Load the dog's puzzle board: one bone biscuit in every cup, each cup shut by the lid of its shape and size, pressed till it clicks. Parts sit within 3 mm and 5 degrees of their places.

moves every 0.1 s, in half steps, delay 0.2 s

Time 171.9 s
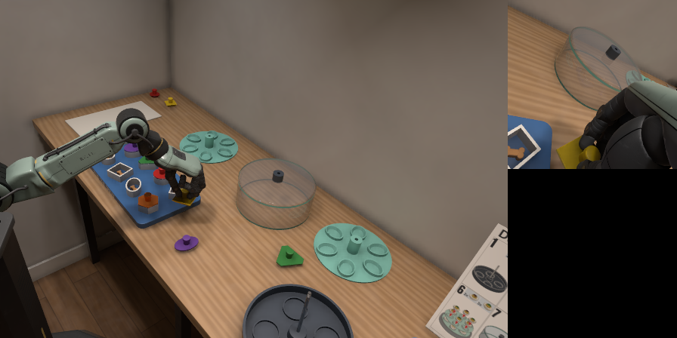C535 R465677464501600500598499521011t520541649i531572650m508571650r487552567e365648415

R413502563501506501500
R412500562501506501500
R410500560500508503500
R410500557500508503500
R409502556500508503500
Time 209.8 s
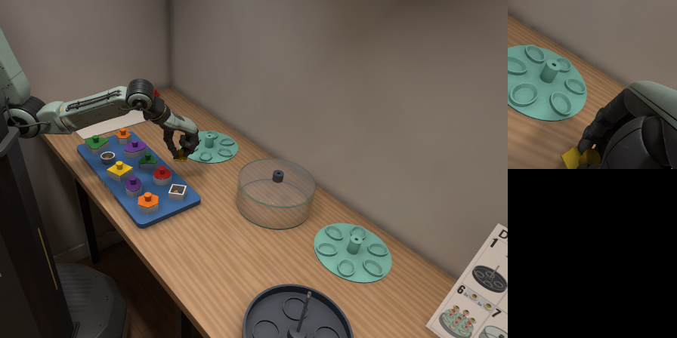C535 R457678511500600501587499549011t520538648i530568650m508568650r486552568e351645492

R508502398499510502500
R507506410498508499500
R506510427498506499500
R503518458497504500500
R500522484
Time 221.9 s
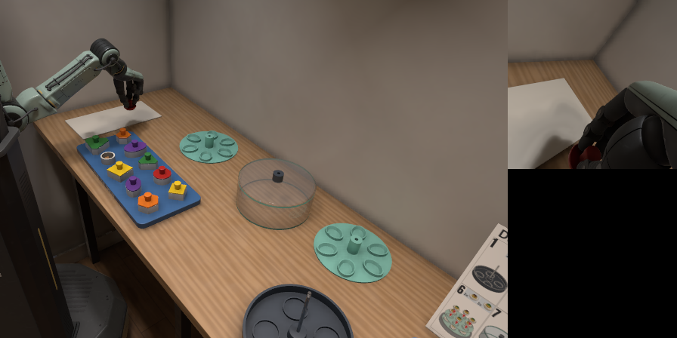C535 R397671577501600501532499595011t520542648i531571650m508572649r486551567e332648495

R493502391
R494504394
R494506400497502500500
R495508402
R494514407
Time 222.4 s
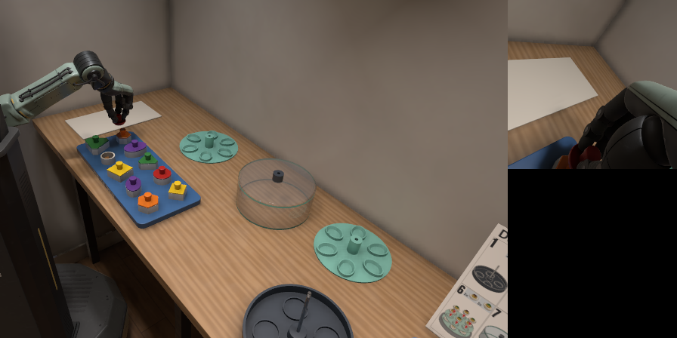C535 R395671548500600502532498595011t520542648i531571650m508572649r486551567e316647487

R495518411
R496526419
R497534431
R498538455
R501536480
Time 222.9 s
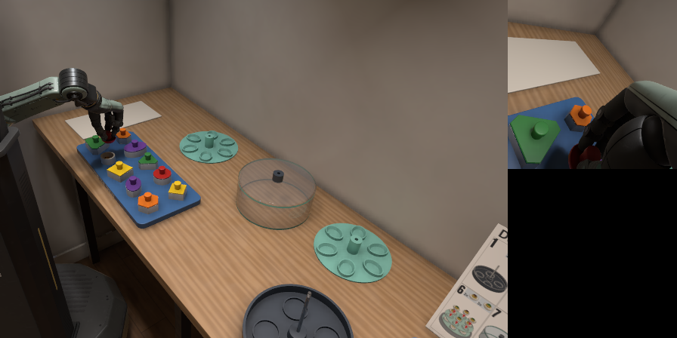C535 R394675523500600502533498594011t520542648i531571650m508572649r486551567e307645491

R501524496
hold
hold
hold
hold
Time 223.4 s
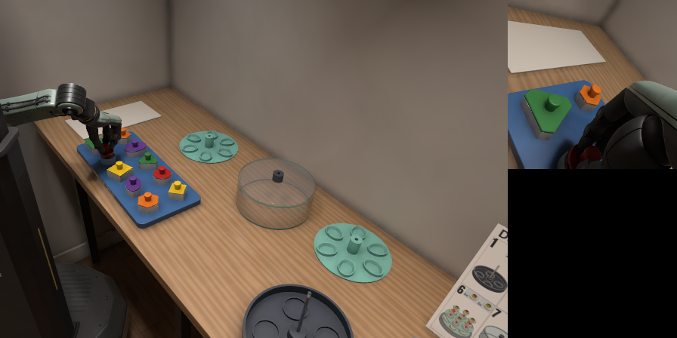C535 R393682517500600500533500594011t520542648i531571650m508572649r486551567e305645494

R502504501
R502508501
R502510501
R500510500
R500510500
R500510500
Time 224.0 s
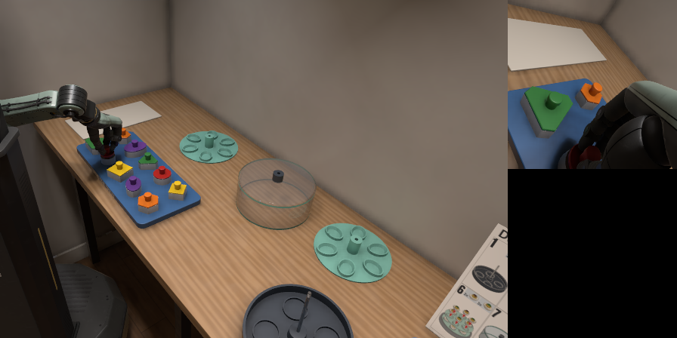C535 R394684517500600500533500594011t520542648i531571650m508572649r486551567e305645493

R500512500
R500512500
R498512499
R498516499
R497522500t501512496
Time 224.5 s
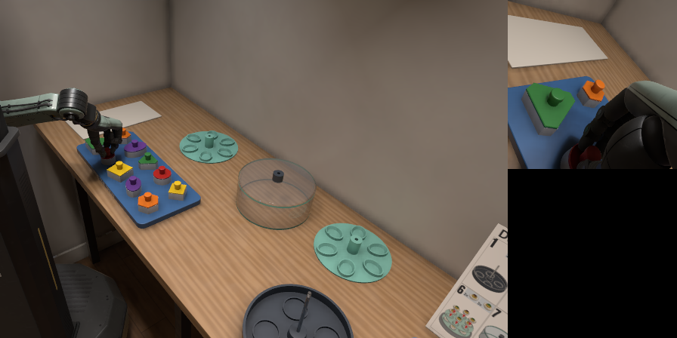C535 R394686517500600501533499594011t520542648i531571650m508573650r486551567e305645494

R500500500
hold
hold
hold
hold
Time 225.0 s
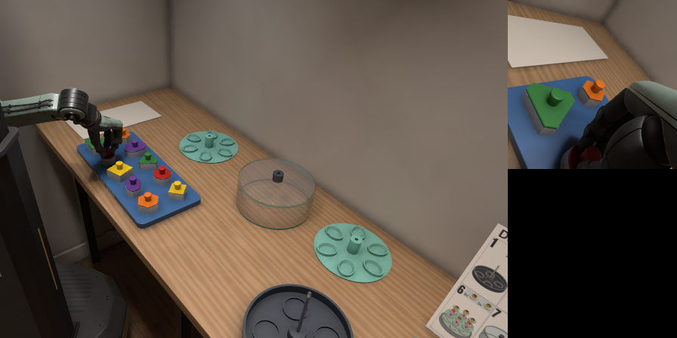C535 R394686517500600500533500594011t519541648i531571650m508572650r486551567e305645493

hold
R497498500t501511497i499495498m500495498
Rt500504499i500498499m500498499
Rt500499500i500501500m500501500
hold
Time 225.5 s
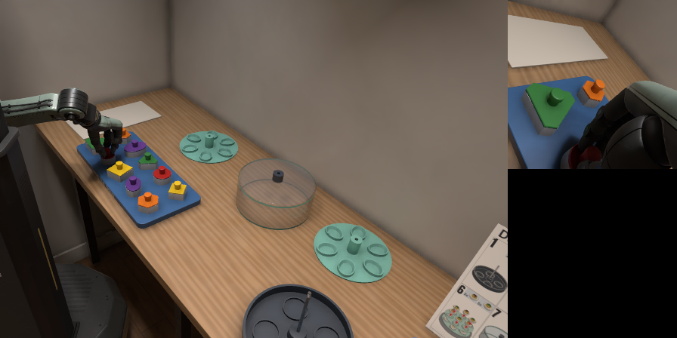C535 R394686517500600500533500594011t519542648i531571650m508573650r486551567e304645494

R498496499t500499500i500501500
R500494500t500499500i500501500m500501500
R500484500t500497500i500502500m500502499
R500468500t500494500i499507500m500506499r500499503
R500444500t501490500i499511499m500510499r500499506
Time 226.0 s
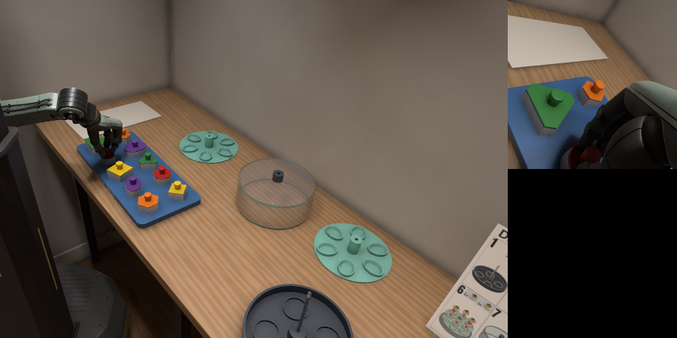C535 R394685517500600500533500594016t519539648i531574650m508576650r486551567e304645494

R500424500t501488500i500512500m500511500r500499506
R500424500t500490500i500509500r500499507
R500434500r500499506
R500452500r500499505
R500470500r500499503
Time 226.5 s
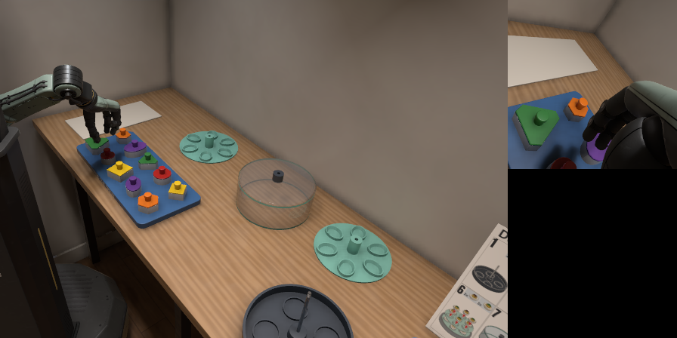C535 R394668517501600500533499594043t519526648i530587650m508588649r486549575e309646493

R500486500
hold
R500500500
hold
hold
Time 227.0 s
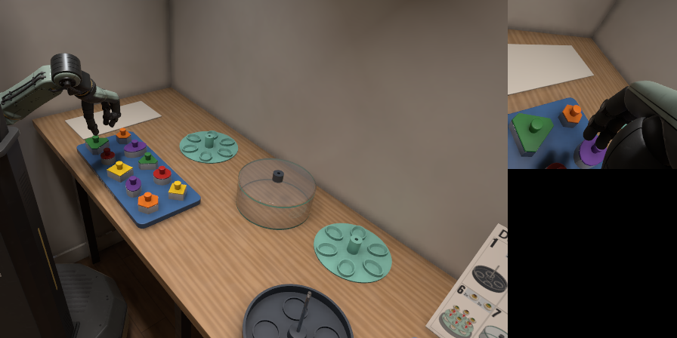C535 R394662517500600500533500594045t519524648i530588650m508588649r487548579e314647493

hold
hold
hold
hold
hold
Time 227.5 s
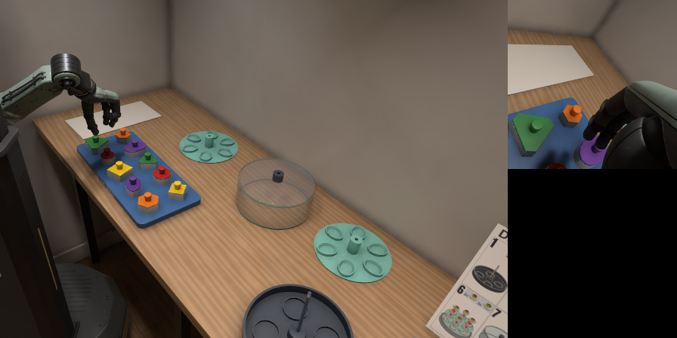C535 R394662517500600500533500594045t519524648i530588650m508588649r487548579e314647493

done
